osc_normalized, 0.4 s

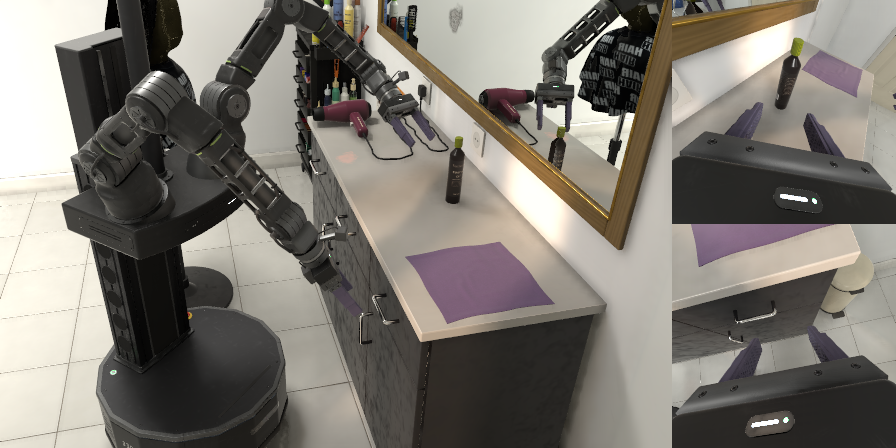R 610 -53 800, 38 37 -85, 70 -71 0, 77. L 494 538 943, 79 -30 -53, -35 -94 1, 69. Camera 1185 -1046 1692, -45 73 -52, 85 53 0

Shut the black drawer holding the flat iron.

done
